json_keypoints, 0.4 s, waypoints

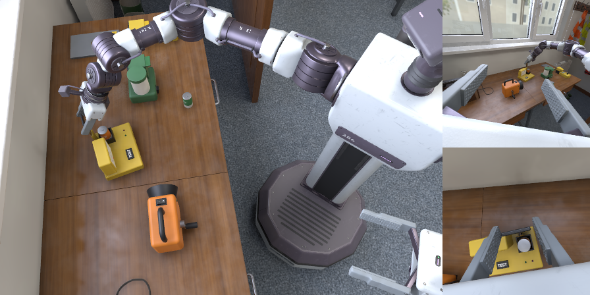R 470 -751 167, 47 -30 -83, -54 -84 0, 58. L 417 56 492, 24 -96 -11, -96 -22 -19, 104. Camera 658 -75 1138, -35 -26 -90, -58 81 -1
{"right": {"points": [413.7, -715.4, 266.2, 491.3, -718.6, 166.8, 449.2, -783.9, 166.4]}, "left": {"points": [387.7, 172.0, 506.1, 357.2, 43.0, 480.3, 475.9, 69.7, 504.3]}}

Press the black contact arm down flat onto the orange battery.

{"right": {"points": [415.1, -716.2, 268.8, 488.3, -726.2, 169.4, 455.0, -778.1, 169.1]}, "left": {"points": [388.2, 172.2, 505.6, 357.7, 43.1, 480.0, 476.4, 69.9, 503.9]}}
